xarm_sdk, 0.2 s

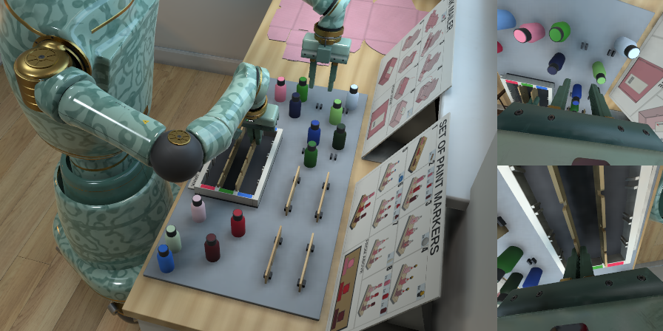R 464 -11 50, 0 20 -98, -100 0 0, 3. L 590 147 123, 0 -20 -98, 100 0 0, 36. Base. Camera 718 -927 983, -19 65 -74, 96 28 -1
right.set_servo_cartesian([464.5, -11.0, 49.6, -179.7, 11.6, -90.0])
right.set_gripper_position(24)
left.set_servo_cartesian([590.4, 147.0, 122.8, 179.8, 11.7, 90.1])
left.set_gripper_position(278)
base.move(0.0, 0.0, 0.0)

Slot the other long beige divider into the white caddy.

right.set_servo_cartesian([465.0, -11.0, 42.6, -179.8, 11.5, -89.9])
right.set_gripper_position(3)
left.set_servo_cartesian([590.3, 147.0, 122.8, 179.8, 11.7, 90.1])
base.move(0.1, 0.0, 0.0)
